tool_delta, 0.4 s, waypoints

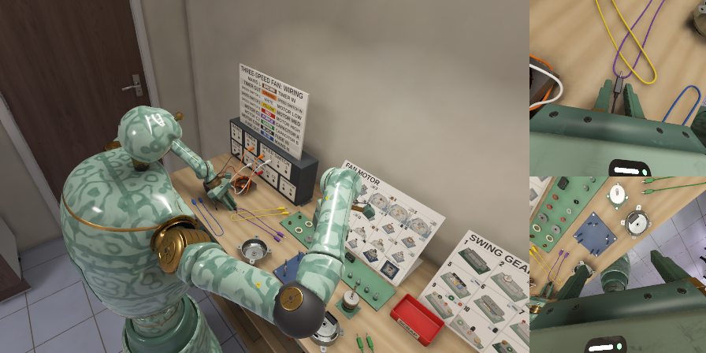R 189 621 525, -1 100 1, 17 1 -99, 110. L -114 916 983, 59 76 -27, -41 0 -91, 22. Base. Camera 932, 2 60 80, 100 -4 0

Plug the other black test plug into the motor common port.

R500500500 L497500502500500500501 B500500500
